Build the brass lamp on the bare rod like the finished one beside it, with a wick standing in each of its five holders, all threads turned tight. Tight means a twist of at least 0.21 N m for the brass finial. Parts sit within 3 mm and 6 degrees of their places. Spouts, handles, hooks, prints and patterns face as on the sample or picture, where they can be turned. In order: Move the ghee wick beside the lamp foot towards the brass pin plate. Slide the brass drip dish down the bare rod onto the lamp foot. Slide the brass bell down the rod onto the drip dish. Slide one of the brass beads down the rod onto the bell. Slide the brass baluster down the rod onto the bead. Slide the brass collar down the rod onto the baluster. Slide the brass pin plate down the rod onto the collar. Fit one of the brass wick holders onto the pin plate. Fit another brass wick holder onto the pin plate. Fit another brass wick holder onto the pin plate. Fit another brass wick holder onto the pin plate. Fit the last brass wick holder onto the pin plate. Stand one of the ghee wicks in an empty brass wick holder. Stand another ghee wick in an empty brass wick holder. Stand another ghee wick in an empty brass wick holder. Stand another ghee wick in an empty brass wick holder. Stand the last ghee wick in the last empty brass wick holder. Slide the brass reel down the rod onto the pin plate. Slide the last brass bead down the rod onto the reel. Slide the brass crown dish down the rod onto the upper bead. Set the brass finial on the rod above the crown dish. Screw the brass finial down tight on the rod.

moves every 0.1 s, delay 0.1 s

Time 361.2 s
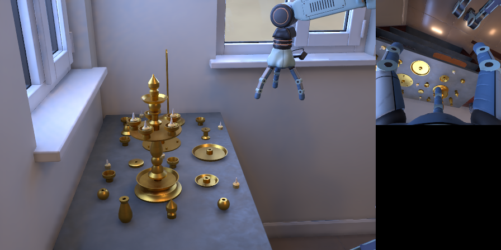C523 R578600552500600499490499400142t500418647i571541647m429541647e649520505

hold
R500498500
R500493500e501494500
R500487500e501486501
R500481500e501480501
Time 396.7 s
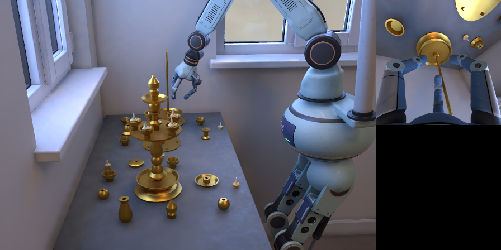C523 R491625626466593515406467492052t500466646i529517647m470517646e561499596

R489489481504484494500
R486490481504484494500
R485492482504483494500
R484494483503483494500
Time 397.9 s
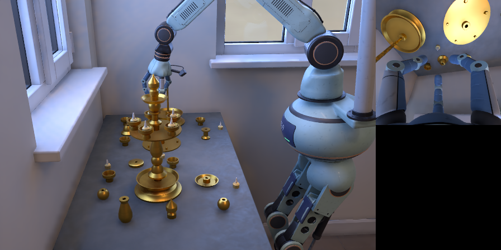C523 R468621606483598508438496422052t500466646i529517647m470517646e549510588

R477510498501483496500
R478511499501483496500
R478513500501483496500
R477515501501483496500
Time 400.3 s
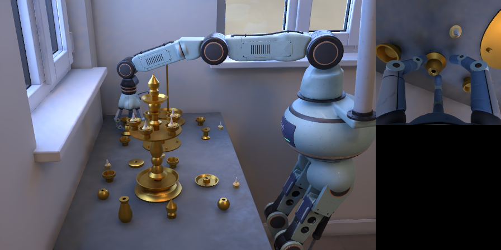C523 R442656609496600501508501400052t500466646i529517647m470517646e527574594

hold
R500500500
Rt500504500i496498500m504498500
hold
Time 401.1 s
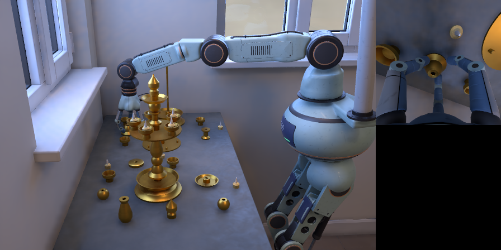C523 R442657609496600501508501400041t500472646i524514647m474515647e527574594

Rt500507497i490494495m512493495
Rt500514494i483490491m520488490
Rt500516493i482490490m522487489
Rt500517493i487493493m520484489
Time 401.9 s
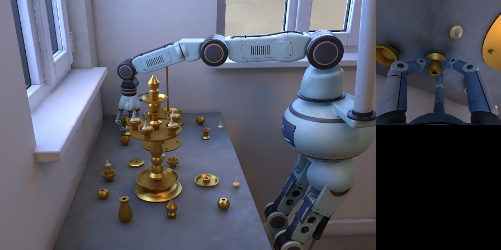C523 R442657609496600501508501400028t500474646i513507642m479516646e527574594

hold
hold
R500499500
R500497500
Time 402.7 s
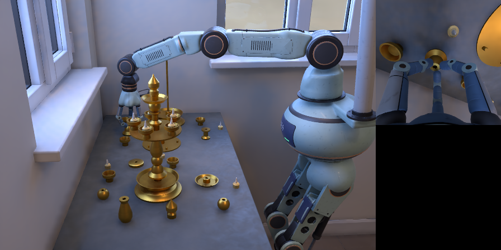C523 R443648608496600501508501400006t500486641i507504639m489500639e528559593

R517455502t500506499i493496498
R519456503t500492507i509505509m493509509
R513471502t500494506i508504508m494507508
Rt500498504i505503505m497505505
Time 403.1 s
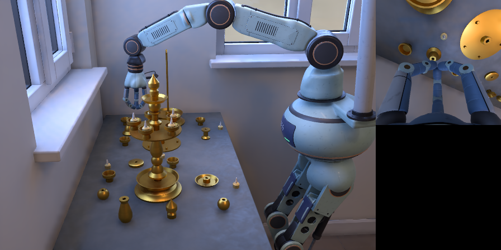C523 R450632609495600501508501400008t500485644i509505643m490504643e532540593

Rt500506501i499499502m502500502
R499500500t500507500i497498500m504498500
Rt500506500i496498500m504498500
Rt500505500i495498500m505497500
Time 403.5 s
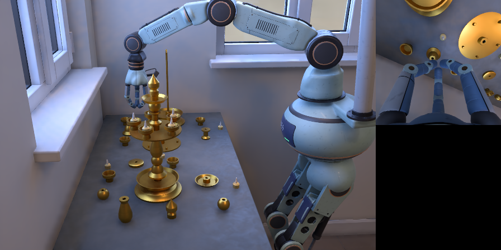C523 R450631609496600501508501400004t500490647i509505647m491505647e533538593

R500501500t500497500i504502500m496502500
R496505500500498500500t500485499i515509500m485509500
R493509500500496500500t500481499i521512500m479512500
R492511499500495500500t500480500
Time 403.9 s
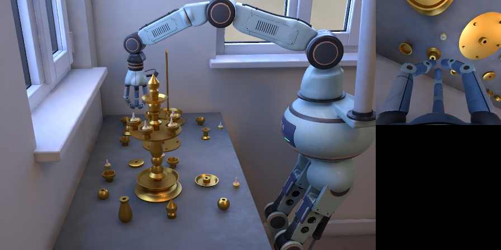C523 R449633609496600501511501401029t500479646i520512647m480512647e532541593

R492511499500494500500
R493510499500494499500
R494509499500494499500
R494509499501494500500
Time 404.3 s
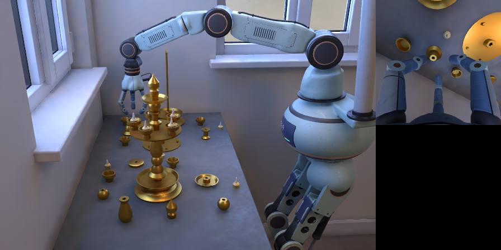C523 R446637609497600500519501402051t500467647i529517647m471517647e530548593

R495510500501495500500
R496511500500495500500
R496512501500494500500
R497513501500494500500
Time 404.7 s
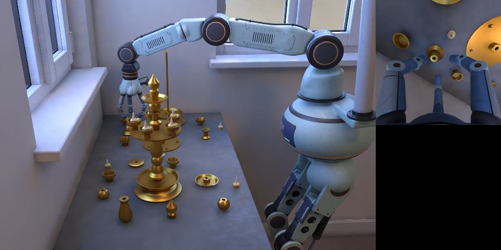C523 R444641609497600501527501404051t500466647i529517647m471517647e528555593

R498513501500495500500
R498510501500496500500
R499505501
R500502501
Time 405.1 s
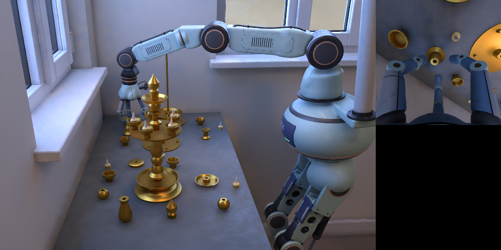C523 R443646609497600500534501406051t500466647i529517647m471517647e528561594

R500500501500500500500
hold
hold
R500507500
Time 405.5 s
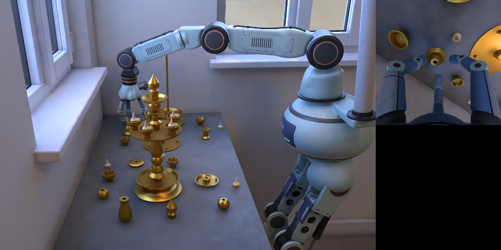C523 R443646609497600500534501406051t500466647i529517647m471517647e528562594

R500515500
R500519500
R499519500
R500517500
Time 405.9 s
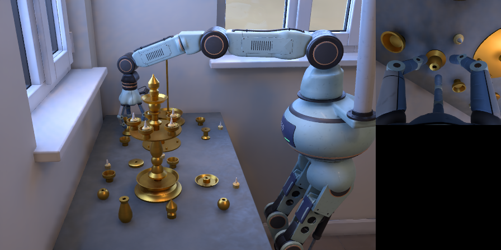C523 R443654609498600500534501406051t500466647i529517647m471517647e527569594

R500512500
R500506500
hold
hold
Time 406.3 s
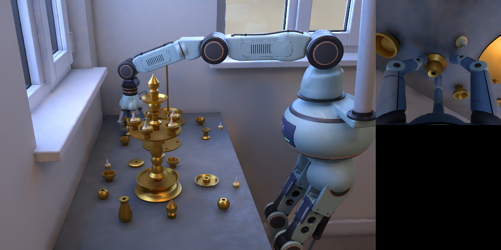C523 R443657609497600500534501406051t500466647i529517647m471517647e527572594

Rt500505500i495497500m505497500
hold
Rt500505500i495497500m505497500
Rt500501500i498499499m502499499
Rt500505498i493496497m508495496
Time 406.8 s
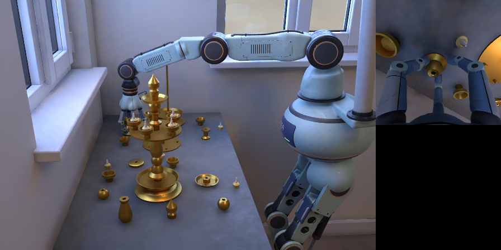C523 R443657609497600500534501406041t500471647i524514647m475515647e527572594

Rt500512495i486492493m516490492
Rt500517493i481489490m522487489
Rt500517493i485491492m520486490
R500499500i491495496m517484490
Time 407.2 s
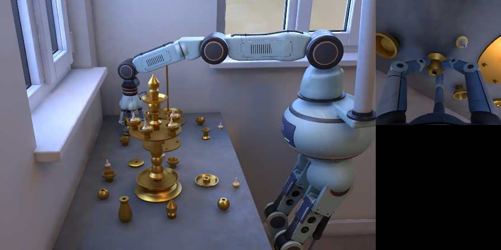C523 R443657609497600500534501406028t500474646i513507641m480516645e527572594

Rt500510496i497499500m509487495
Rm509486495
Ri497499499
Rm509486494
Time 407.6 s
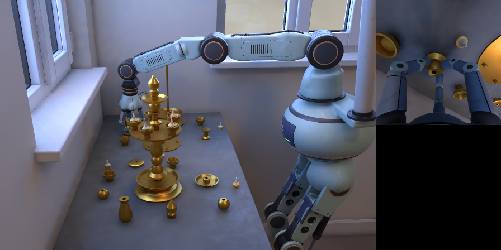C523 R443657609497600500534501406029t500473646i513507642m479515646e527572594

hold
R500499500
R500496500
R501488499i497499498m509486494
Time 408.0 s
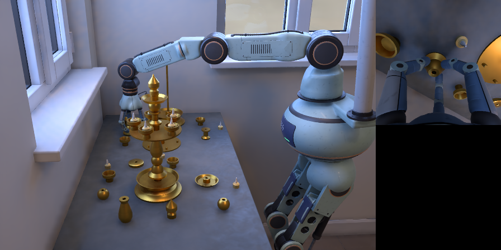C523 R443657609498600500534501406029t500473646i513507642m479514646e527571594

R503478499500501500500t500512495i496498497m510485493
R508466499500503500500t500514494i494497496m512483492
R512457500500503500500t500516494i493496496m515482491
R516451500500504500500t500517493i492496496m516482490
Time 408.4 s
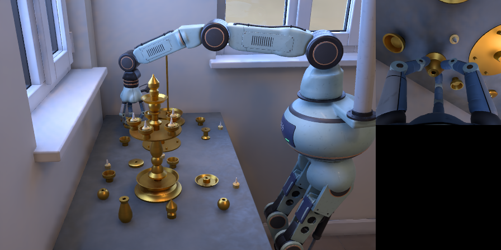C523 R446643609497600500531501405028t500473646i512507641m478514646e529553594

R518451501500504500500
R519451501500505499500i494496497m516481490
R519451501500505499500
R520451501500505500500
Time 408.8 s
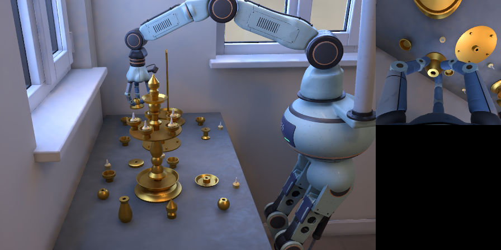C523 R453625609498600501525501403028t500473646i511506641m478513646e534535593

R520451501500505500500
R520452501500505499500
R520453502500505499500
R521453504500505500500
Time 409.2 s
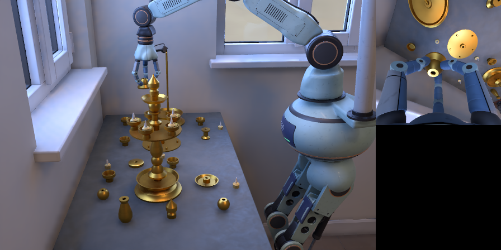C523 R463602610497600501516501401028t500473646i511506641m477513646e546514592

R522453506500505500500t500518493m516481489
R522453511500505499500
R521456515500505499500
R520462523500504500500
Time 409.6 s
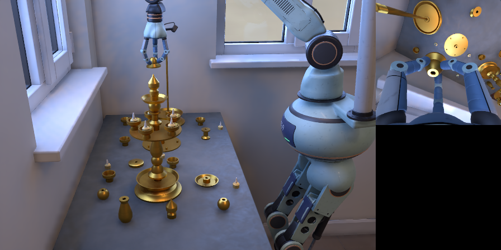C523 R473582614498600501509501400028t500473646i511506641m477513646e556502592

R520467529500504500500
R515479529500503499500t500518492i496496497m516480489
R509489525500502499500
R504496516
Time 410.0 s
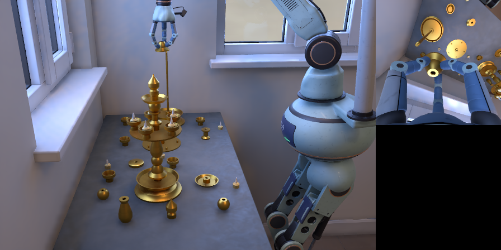C523 R480573626498600501504501400028t500473646i511506641m477513646e561499596

R501498506
hold
hold
R500499500
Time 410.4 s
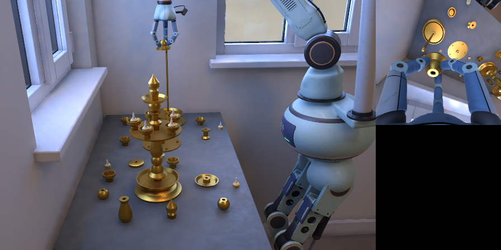C523 R480573628498600501504501400028t500473646i511506641m477513646e561499597

hold
Ri497497498m515480489
hold
R500499501
R502499507501500501500
R504499514501500502500
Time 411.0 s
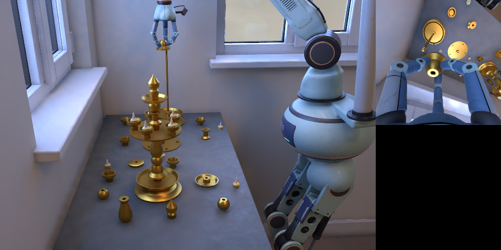C523 R480573628498600501504501400028t500473646i511506641m477512646e561499597

R506498519501500503500
R506499520501500503500
R505501514
R503504508500500501500i498496498m516480488
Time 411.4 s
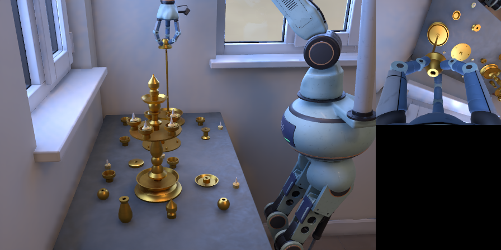C523 R482573636495600502504503400028t500473646i511506641m477512646e564498600

R501503503
hold
hold
hold
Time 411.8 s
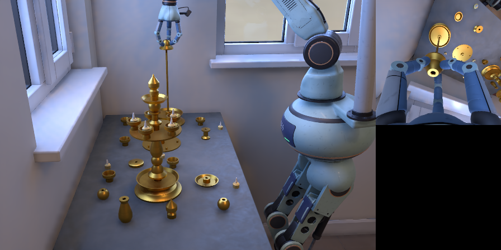C523 R482574638494600502504502400028t500473646i512505641m477512646e564498600

R500500500
R500502500
R500504500
R500504500
R501504499
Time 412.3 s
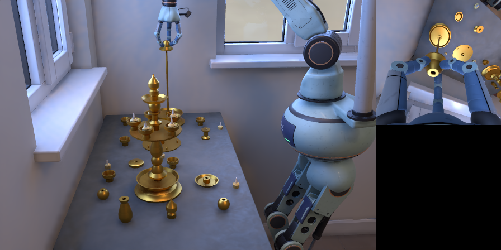C523 R482575638494600502504503400028t500473646i512505641m477512646e563498600

R501504500
R500503500
R500502500
R500501500t499517493i498498499
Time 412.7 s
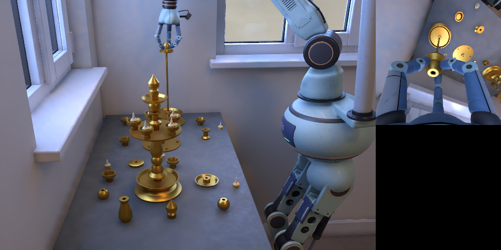C523 R482578638494600502504502400028t500473646i512505641m477512646e563498600

hold
hold
Rt499518492m517480488
R500500500
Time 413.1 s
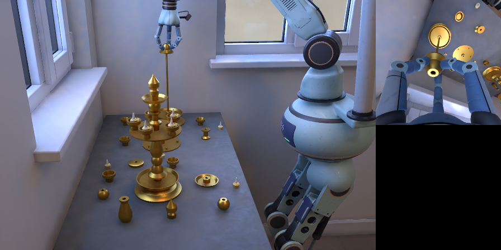C523 R482578638494600502504502400028t500473646i512506641m477512646e563499600

R500507500
R500514500
R501516500502500503500
R501513499503500506500
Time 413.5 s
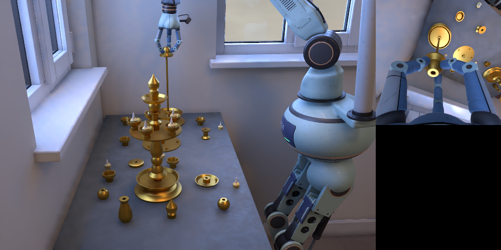C523 R482583638494600503504503400028t500473646i512505641m477513646e562499600

R502513498505500509500t499518492m516480489
R502515499507500511500
R502517499507501512500
R502517498506501512500
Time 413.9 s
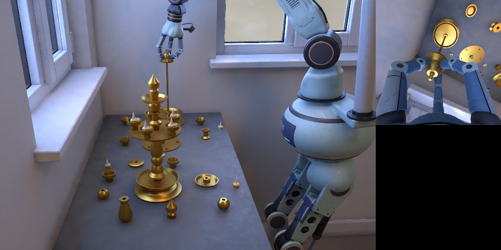C523 R482590638478597512502513401028t500473646i512505641m477513646e568494597

R502515498506500511500
R501514499504500508500t499517492i499499500m518480488
R500523499502500504500
R500532500t499519492i501500502
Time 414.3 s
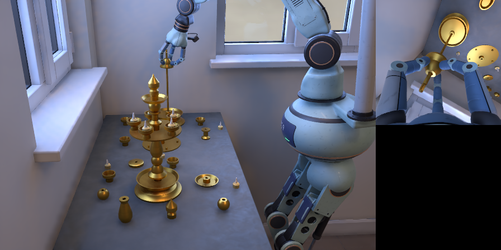C523 R483597637466592518499519402028t500472646i511504639m476511646e570492596

R500539500
R500541500t499520491
R500541500t499519492
R500542499
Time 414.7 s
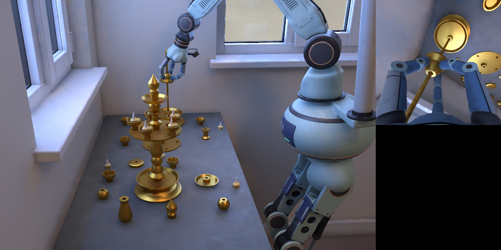C523 R483613637467593518499519402028t500472646i511505640m476511646e564497598

R500542499t499518492m518482488
R500543500t500517493i492498496m522490488
R500544500
R500539499
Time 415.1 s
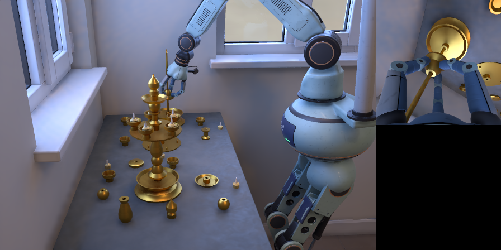C523 R483631638467593518499519402026t500473646i509506640m479513646e555506602

R500529499i495496497m515484491
R500520499t500517493m512483492
R500513499
R500509499i494496497m511482492
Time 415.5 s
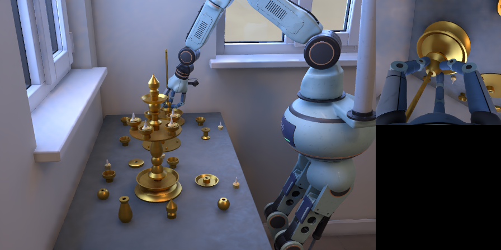C523 R483644637466592518499519402025t500472646i510505640m482515644e549515604

R500504500
Ri495496497m511481492
hold
hold
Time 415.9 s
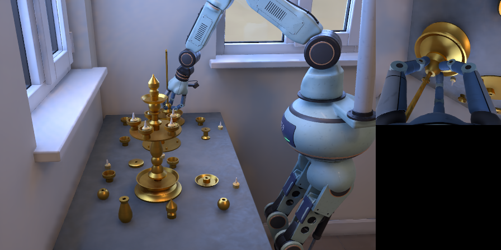C523 R483644637466592518499519402025t500472646i509505640m481514645e548515605

R499502500t500509497i498498499m507492497
R499501500t500501500i500500501m501500500
R500500500t500498500i502501500m498501500
R501499499t500497500i504502501m496502500
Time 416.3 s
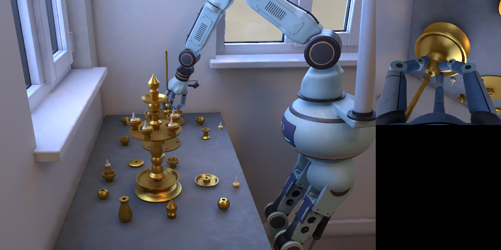C523 R483644637466592518499519402026t500471646i509505640m481515645e548515605

R502498499t500496500i505503501m496502500
R504496498i504503501
R506494497t500501500i505503501
R506492496i508505502m498500501
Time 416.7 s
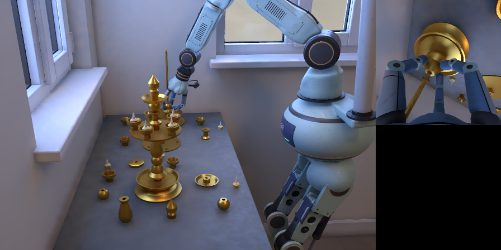C523 R484644637466592518499519402034t500467646i512507640m477517645e549514604

R504496498t500501500i511506504m497500501
Ri511507504m496500501
Rt500499500i509505504m496500501
Ri506503502
